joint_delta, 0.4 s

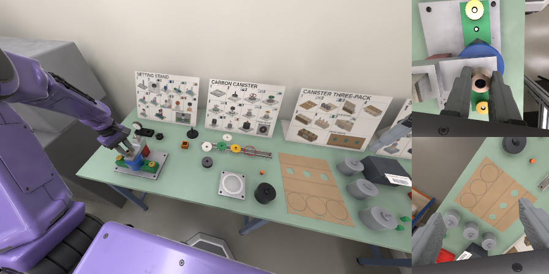R joints 170 68 49 111 64 152 -162, 352 -329 417, 0 0 -100, 64 77 0, 94. L joints 156 16 -33 113 24 -54 48, 381 443 142, -4 -17 -99, -97 22 0, 24. Torso joints 815. Base. Camera 126 19 648, 63 16 -76, 24 -97 0

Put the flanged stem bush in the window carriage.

L495506498494498502496490
